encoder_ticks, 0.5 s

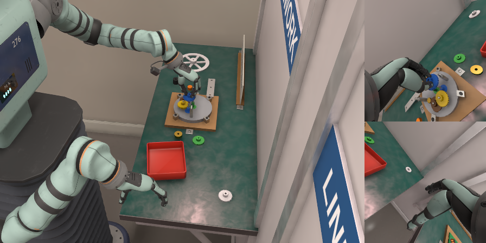R joints 17 14 -22 125 49 -118 58, 408 -114 163, 0 0 -100, 96 26 0, 81, tips 13 -10 103, 18 89 104, 3 90 105. L joints 1 46 -4 116 55 -83 49, 417 360 113, 0 0 -100, -100 -4 0, 6, tips 13 -31 104, 20 -51 105, 5 -48 105. Torso joints 334. Base. Camera 614 -592 928, -16 70 -70, 97 23 1
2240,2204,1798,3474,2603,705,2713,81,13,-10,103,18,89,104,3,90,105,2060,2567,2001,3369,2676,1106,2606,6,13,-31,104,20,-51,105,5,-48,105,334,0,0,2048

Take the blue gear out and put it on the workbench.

2239,2204,1798,3475,2604,705,2713,81,13,-10,103,18,89,104,3,90,105,2165,2567,1909,3326,2762,1138,2448,0,14,-41,101,19,-47,103,5,-44,103,334,0,0,2048
